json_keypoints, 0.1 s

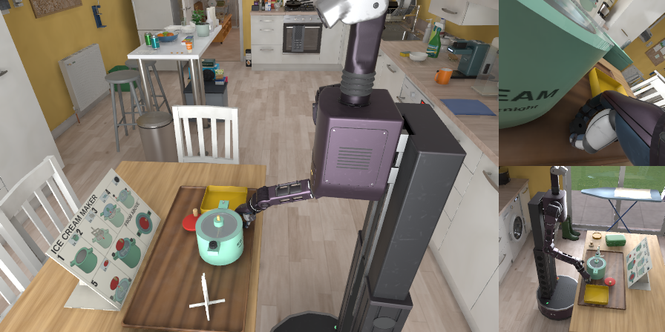R 359 -264 21, 0 0 -100, 91 -41 0, 21, tips 12 22 104, 19 56 105, 6 55 105, -9 36 47, -18 35 43. Base. Camera 164 677 956, 14 -82 -56, -99 -16 -2
{"arm": {"points": [359.3, -264.3, 140.9, 340.2, -255.3, 21.0, 377.8, -272.4, 20.8], "thumb": [11.5, 21.9, 104.1], "index": [19.2, 56.4, 105.3], "middle": [5.7, 55.4, 105.0], "ring": [-8.9, 35.9, 46.8], "little": [-18.5, 35.4, 42.7]}, "base": [0.0, 0.0, 0.000]}

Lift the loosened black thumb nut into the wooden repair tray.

{"arm": {"points": [359.2, -264.3, 140.1, 337.0, -254.0, 20.2, 380.3, -273.6, 19.9], "thumb": [11.5, 17.9, 104.1], "index": [19.2, 60.4, 105.3], "middle": [5.7, 59.4, 105.0], "ring": [-9.1, 36.1, 46.5], "little": [-18.1, 35.5, 42.8]}, "base": [0.1, 0.0, 0.000]}
